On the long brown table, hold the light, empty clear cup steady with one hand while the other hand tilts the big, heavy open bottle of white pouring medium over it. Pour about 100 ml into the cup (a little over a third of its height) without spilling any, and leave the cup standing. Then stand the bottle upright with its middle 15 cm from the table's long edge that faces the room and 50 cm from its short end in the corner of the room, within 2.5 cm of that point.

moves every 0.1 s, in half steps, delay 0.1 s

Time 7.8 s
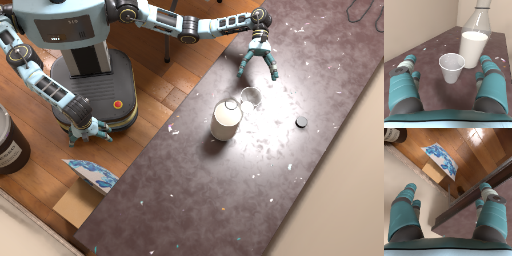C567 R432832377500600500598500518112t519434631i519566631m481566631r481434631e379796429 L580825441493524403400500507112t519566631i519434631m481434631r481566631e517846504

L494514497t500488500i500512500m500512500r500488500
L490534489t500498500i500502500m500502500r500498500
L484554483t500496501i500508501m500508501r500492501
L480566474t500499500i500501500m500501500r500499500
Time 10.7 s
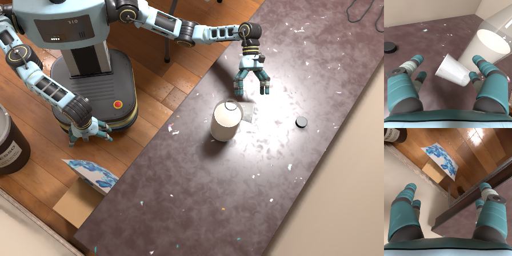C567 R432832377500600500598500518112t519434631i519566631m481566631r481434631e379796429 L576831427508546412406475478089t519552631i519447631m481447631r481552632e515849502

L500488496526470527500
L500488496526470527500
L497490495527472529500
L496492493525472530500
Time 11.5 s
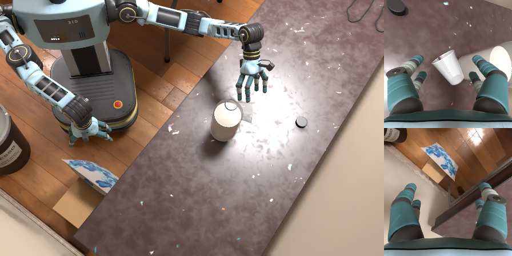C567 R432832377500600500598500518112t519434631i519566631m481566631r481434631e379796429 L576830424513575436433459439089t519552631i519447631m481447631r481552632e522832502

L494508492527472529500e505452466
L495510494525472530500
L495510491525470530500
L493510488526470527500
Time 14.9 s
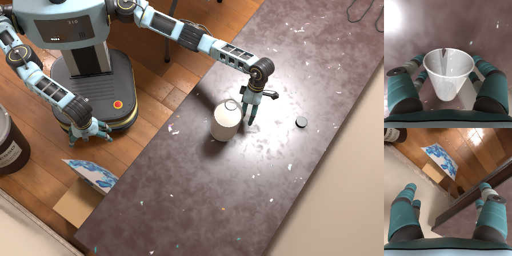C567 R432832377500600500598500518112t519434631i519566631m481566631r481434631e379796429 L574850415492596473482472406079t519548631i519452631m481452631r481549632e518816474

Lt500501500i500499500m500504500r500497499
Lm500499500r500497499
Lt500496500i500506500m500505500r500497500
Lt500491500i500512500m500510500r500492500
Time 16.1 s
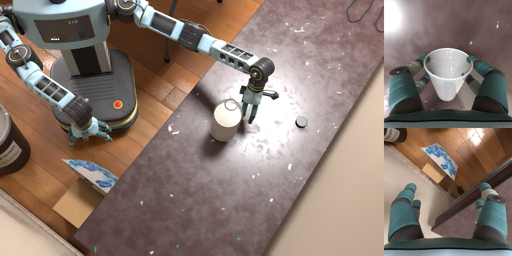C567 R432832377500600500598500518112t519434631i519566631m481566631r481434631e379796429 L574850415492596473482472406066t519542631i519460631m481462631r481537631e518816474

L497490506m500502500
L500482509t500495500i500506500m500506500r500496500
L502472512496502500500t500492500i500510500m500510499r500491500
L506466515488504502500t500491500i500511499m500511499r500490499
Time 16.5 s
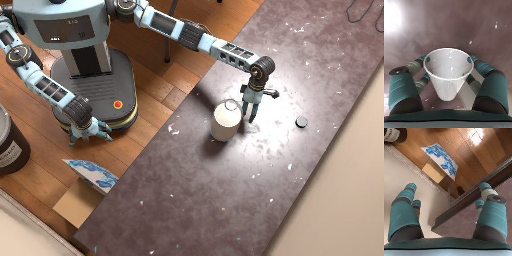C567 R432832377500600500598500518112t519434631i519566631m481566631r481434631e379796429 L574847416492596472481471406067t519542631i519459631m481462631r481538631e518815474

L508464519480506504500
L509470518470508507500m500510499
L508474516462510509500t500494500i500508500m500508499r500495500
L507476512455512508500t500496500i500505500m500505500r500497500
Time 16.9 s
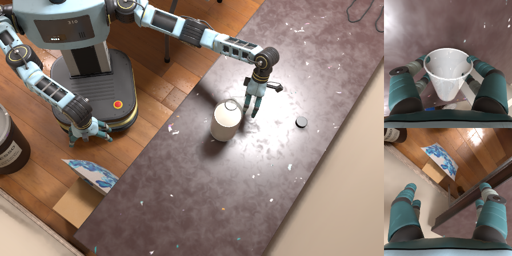C567 R432832377500600500598500518112t519434631i519566631m481566631r481434631e379796429 L576843418488591461479459411065t519541631i519460631m481462631r481537631e520814477

L504476512449514506500t500498500i500503500m500503500r500500501
L502472512448516505500t500499500i500502500m500501500r500501500
L500470513448518500500t500497500i500503500m500503500r500499500
L498466513451518497500t500493500i500508500m500508499r500493499e506528533
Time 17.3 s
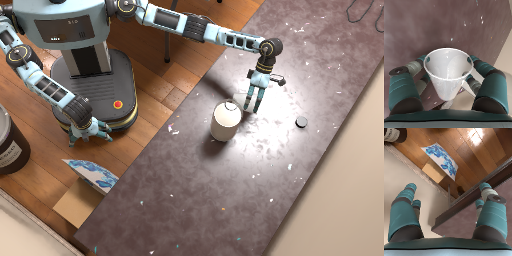C567 R432832377500600500598500518112t519434631i519566631m481566631r481434631e379796429 L577838419481576438474435429067t519543631i519459631m481461631r481539631e522819486

L496466514452518494500t500491500i500511500m500511499r500490499e501532527
L493464513451518489500
L491464514453518484500
L490464512456518480500t500494500i500509500m500508500r500494500
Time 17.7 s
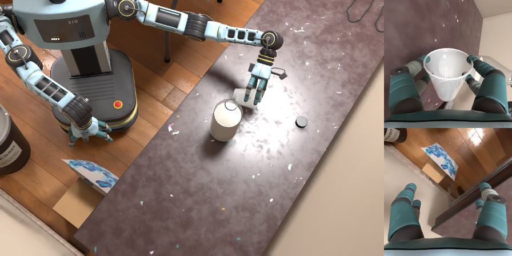C567 R432832377500600500598500518112t519434631i519566631m481566631r481434631e379796428 L577832420476556421464419454066t519541631i519460631m481462631r481537631e523824491

L489466513457518478500t500496500i500506500m500506500r500497500
L486470512458518472500t500497500i500504500m500503500r500499500
L486474512461516469500t500498500i500503500r500499500
L486478512463514465500t500496500i500504500m500504500r500498500
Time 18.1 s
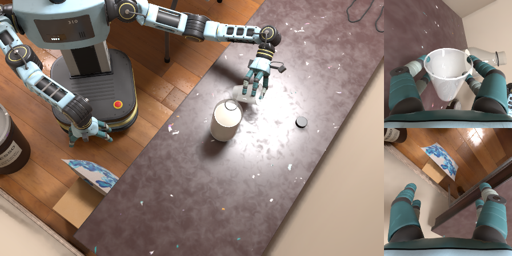C567 R432832377500600500598500518112t519434631i519566631m481566631r481434631e379796428 L575825422474536410445418483067t519542631i519459631m481462631r481538631e522832496

L485482510465512464500t500493500i500509499m500509499r500493499
L483488511468512460500t500492500i500511499m500510499r500491499
L483492511471510459500m500511499
L486500512474510455500m500509499
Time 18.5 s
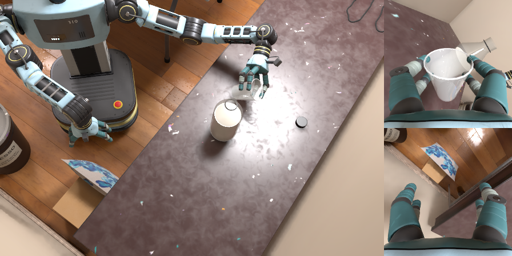C567 R432832377500600500598500518112t519434631i519566631m481566631r481434631e379796428 L573823423475525407429429500066t519542631i519460631m481462631r481537631e520837496

L486506512476510454500t500494500i500508500m500507500r500495500e486534494
L488512511478508453500t500496500i500505500m500505500r500497500
L487516509482508453500t500497500i500503500m500503500r500499500
L487522509484506452500m500503500
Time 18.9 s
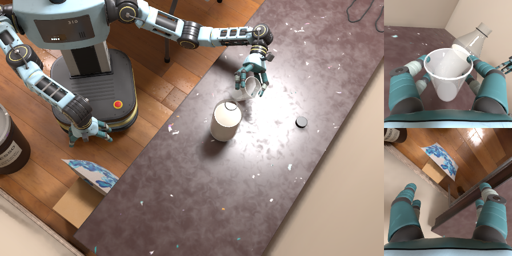C567 R432832377500600500598500518112t519434631i519566631m481566631r481434631e379796429 L571824425476519405413452513066t519542631i519460631m481462631r481538631e517844496

L488528511486506451500t500496500i500505500m500504500r500497500
L489532510486506451500t500493500i500509500m500509499r500493500
L491534509488504456500t500492500i500511500m500510499r500491500
L492530506492504463500m500511499r500491499
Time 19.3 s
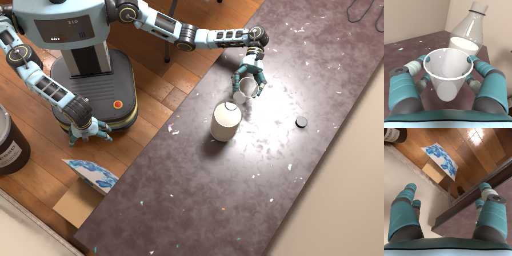C567 R432832377500600500598500518112t519434631i519566631m481566631r481434631e379796429 L570829426478517404404481519066t519542631i519459631m481462631r481537631e514850497

L495522507495502473500t500493500m500509499r500493499
L496514505498502483500t500495500i500508499m500507499r500495499
Lt500496500i500506500m500505500r500497500
Lt500497500i500504500m500503500r500499500
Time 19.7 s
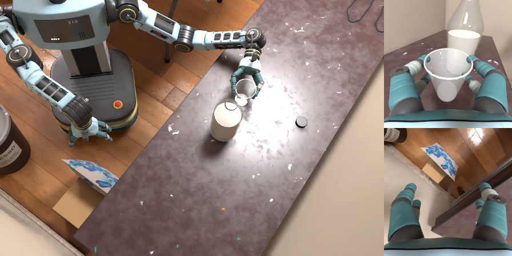C567 R432832377500600500598500518112t519434631i519566631m481566631r481434631e379796429 L569833427480517404402497520065t519542631i519460631m481462631r481537631e512853498

Lt500498500i500503500
Lt500496500i500505500m500504500r500497500
Lt500493500i500509499m500509499r500493499
L496496502t500492500i500511499m500510499r500491499
L488496507500502500500
L476498510500504500500t500493500r500492500
L456498519498508501500t500494500i500508500m500507500r500495500
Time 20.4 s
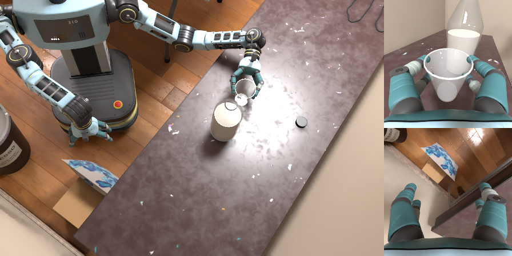C567 R432832377500600500598500518112t519434631i519566631m481566631r481434631e379796429 L569834427479517404402497521065t519542631i519460631m481462631r481537631e512853498

L435498527497512499500t500496500i500505500m500505500r500497500
L411496533496516500500t500497500i500504500m500503500r500499500e461546507
L393498536497520499500i500503500m500503500
L381498531498524501500t500496500i500505500m500504500r500497500e453546527
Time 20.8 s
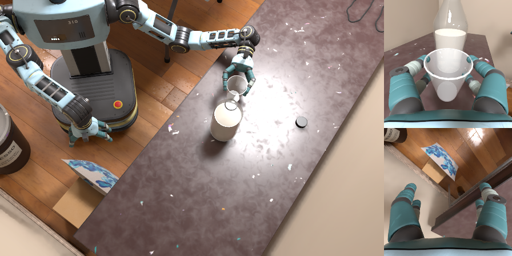C567 R432832377500600500598500518112t519434631i519566631m481566631r481434631e379796429 L559833431474516405403497526066t519542631i519460631m481462631r481538631e507859500

L374500523498526501500t500493500i500509499m500508499r500492499e453542531
L373500508498526501500t500492500i500511499m500510499r500491499
L375500491498526501500
L381500468498524501500t500493500i500510500r500493500
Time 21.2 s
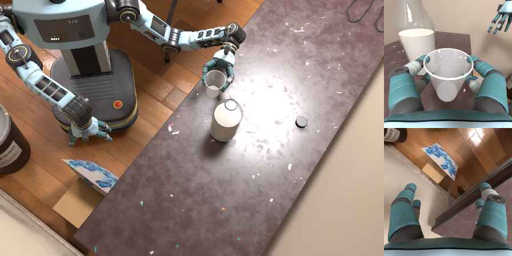C567 R432832377500600500598500518112t519434631i519566631m481566631r481434631e379796429 L538834435463516409407498537066t519542631i519460631m481462631r481537631e498868505

L389500448500522500500t500495500i500507500m500506500r500495500
L401500428500518500500t500497500i500505500m500504500r500498500
L412500411i500503500m500503500r500499500
L427500396498508501500t500498500m500503500e485506454
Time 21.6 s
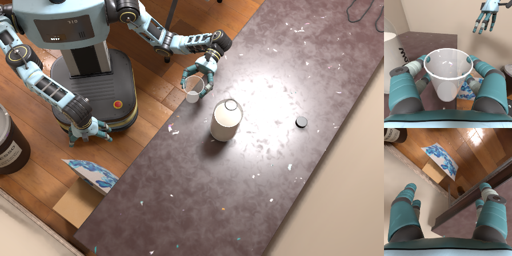C567 R432832377500600500598500518112t519434631i519566631m481566631r481434631e379796429 L519834427452516414412498548066t519542631i519460631m481462631r481537631e492872503

L439500388498502501500t500495500i500507500m500506500r500495500e490502447
L449498382498498501500t500493500i500510499m500509499r500492499e493498443
L454498379500492500500t500492500i500511499m500510499r500491499e494496442
L458498377500488500500m500510499e492494441
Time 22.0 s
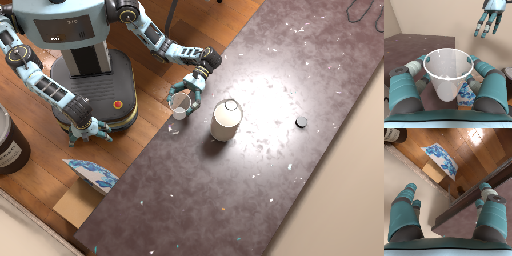C567 R432832377500600500598500518112t519434631i519566631m481566631r481434631e379796429 L508834408449515415414497551066t519542631i519459631m481462631r481538631e490873495

L459498375497484499500t500493500i500509500m500509500r500493500e487494441
L457500376497480499500t500495500i500507500m500506500r500495500e480494440
L454500378499476498500t500497500i500505500m500504500r500498500e472494442
L447500383500470500500t500498500i500503500m500502500r500499500e462498445
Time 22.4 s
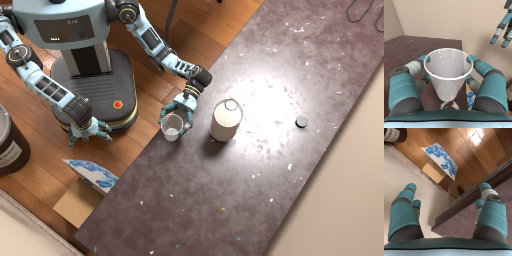C567 R432832377500600500598500518112t519434631i519566631m481566631r481434631e379796429 L501835384457515411410497543065t519541631i519460631m481462631r481537631e488871482

L439500389500466500500e452502448
L434502404497464499500t500495500i500507500m500506500r500495500e442506454
L432502418497466499500t500492500i500510499m500510499r500491499e436508459
L441508439497470499500i500511499
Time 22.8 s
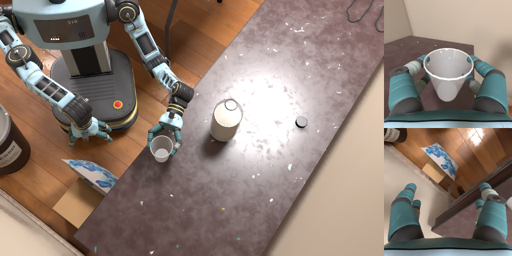C567 R432832377500600500598500518112t519434631i519566631m481566631r481434631e379796429 L491836365475516405403497525066t519542631i519459631m481462631r481538631e479871474

L453514457499476498500t500492500m500510499r500491499
L469518476t500493500i500509500m500508499r500493500
L483520489500492500500t500495500i500507500m500506500r500496500
L492518497t500497500i500504500m500503500r500498500
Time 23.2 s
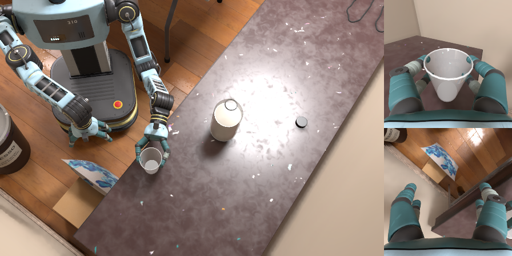C567 R432832377500600500598500518112t519434631i519566631m481566631r481434631e379796429 L485838358486515402401498514065t519541631i519460631m481463631r481537631e473873472

L496512500t500498500i500503500m500502500r500499500
hold
Lt500495500i500507500m500506500r500495500
L498500501t500492500i500510500m500510499r500492499
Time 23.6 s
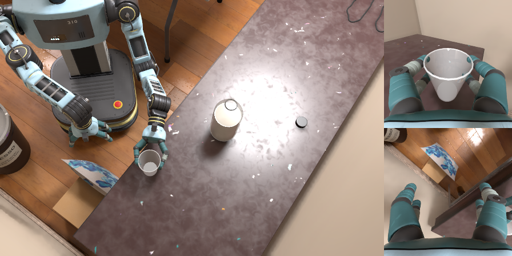C567 R432832377500600500598500518112t519434631i519566631m481566631r481434631e379796429 L484841357488515402401497512067t519542631i519459631m481462631r481538631e471873473

Li500511500r500491499
Lm500510499
Lt500493500m500509499r500493499
R496500502499496498500 Lt500497500i500505500m500504500r500496500
R496500502498488496500 Lt500501500i500499500m500499500r500501500
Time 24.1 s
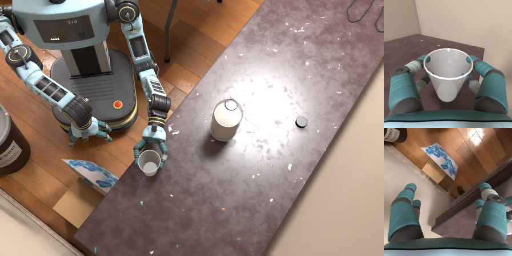C567 R432832377500600500598500518112t519434631i519566631m481566631r481434631e379796429 L484841357488515402401497512065t519541631i519460631m481463631r481537631e472873473

R495500503494472492500 Lt500502500i500497500m500497500r500502500
R496498505489454488500 Lt500504500i500496500m500496500r500504500
R496498505485438485500 Lt500510500i500490500m500487500r500514500
R497498504483428484500 Lt500522500i500478500m500476500r500525500
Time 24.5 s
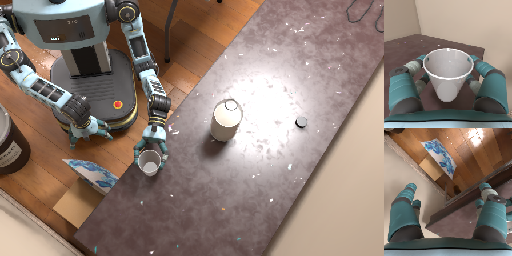C567 R432832377503600497595498531112t519434631i519566631m481566631r481434631e371797424 L484841357488515402401497512071t519544631i519457631m481460631r481539631e472873473

R497500504480422483500 Lt500516501i500479500m500476500r500524500
R498500501476418485500 Lt500512499i500485499m500484499
R498498501473418487500 L498498505
R500498500469420489500 L499496512
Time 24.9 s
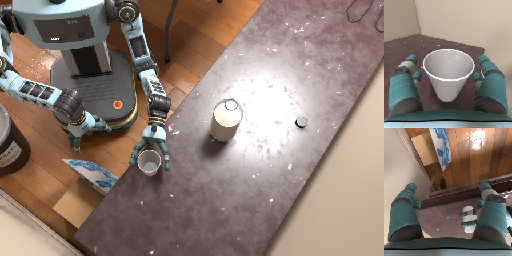C567 R433832377516598489571496570112t519434631i519566631m481566631r481434631e359800418 L484841357488515402401497512111t519564632i519436632m481436632r481564632e472873473

R503498501468422490500 L501494524
R504498500466422491500 L503492539
R504498500462422493500 L505490552e500514530
R506496499459424495500 L507490560e498514535
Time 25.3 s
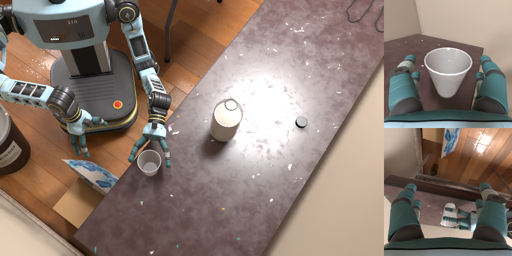C567 R434832377529594481530509595112t519434631i519566631m481566631r481434631e350802415 L484840361488515402401497512112t519566631i519434631m481434631r481566631e472874475

R506498499457426496500 L506490562499500498500
R508498498453426497500 L507490560497498499500
R510496497452428498500 L508490554496492500500
R512496496448430500500 L512490548493484499500
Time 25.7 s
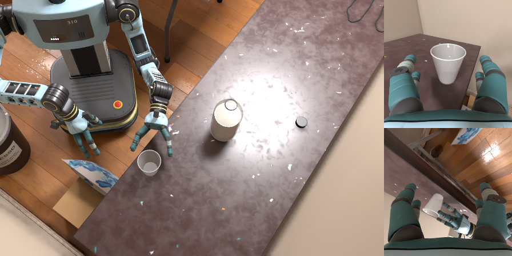C567 R436831376543586473482537591112t519434631i519566631m481566631r481434631e342806414 L486838372489514402401498511112t519566631i519434631m481434631r481566631e471878484

R512496496446432501500 L518492547491478500500
R513496495443434503500 L527494551487472500500
R513496495441436504500 L538496559487470500500e450518547
R515496494439440505500 L548496570486470499500e454514554
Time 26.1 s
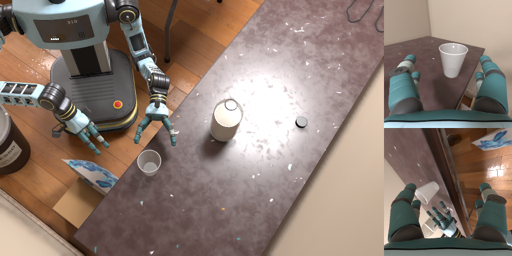C567 R438831375553578467452559565112t519434631i519566631m481566631r481434631e338808414 L489837379500510400400498500112t519566631i519434631m481434631r481566631e467880489

R518496495438442506500 L555496579488472499500e465510557
R522496495434444508500 L560498584490476498500e475506560
R524494494432446509500 L564498584492478497500
R526494493430448510500 L566500583495480498500
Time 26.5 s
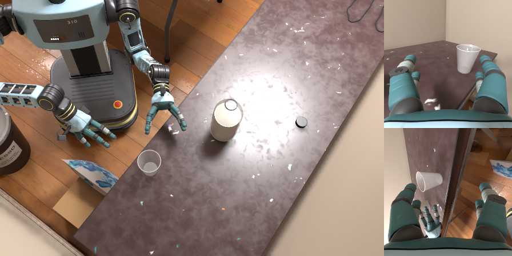C567 R442830373563567461434573519112t519434631i519566631m481566631r481434631e335810414 L498837392516503401401497484112t519566631i519434631m481434631r481566631e461882499

R527494490429452510500 L570500581495482498500
R529494491428454513500 L571498580495484498500
R534492491426458514500 L573498579496484497500
R540492490423460513500 L576498575497484499500
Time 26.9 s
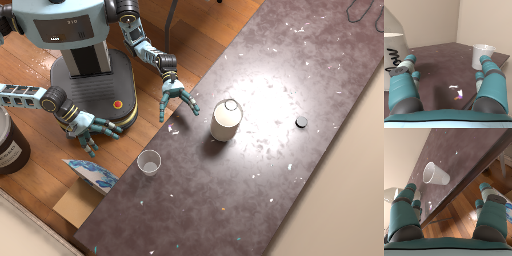C567 R447829372572554456431565468112t519434631i519566631m481566631r481434631e334811414 L510837406526499403403498474112t519566631i519434631m481434631r481566631e461882510

R545492487422464514500 L580498571499486498500
R552492486422466514500e533496498 L583498567499486498500
R561490486424472515500e543496500 L585498559501486497500
R570490488431478511500e557500501 L584498548504488498500
